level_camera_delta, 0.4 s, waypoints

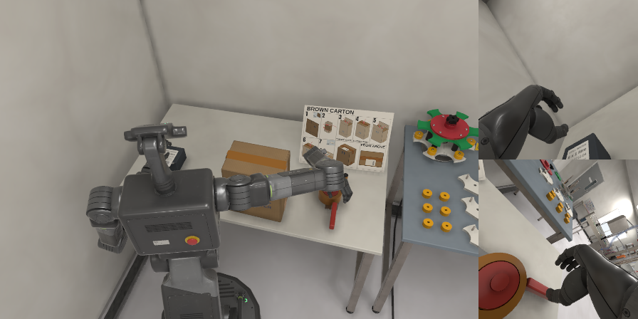R 335 1373 1039, 3 95 -31, 92 -14 -36, 50, tips 15 14 125, 21 79 126, 4 79 125, -13 80 121, -28 82 109. L -444 1300 1317, 23 54 81, -17 84 -52, 32, tips 15 -23 124, 23 -71 125, 6 -70 125, -10 -40 66, -21 -39 60. Base. Camera 2228, -5 73 68, 100 7 0

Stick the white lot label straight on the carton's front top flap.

R500500500500500500499t500500500i500500500m500500500l500500500 L443556453501477516499t500500500i500500500m500500500r500500500l500500500 B500500500
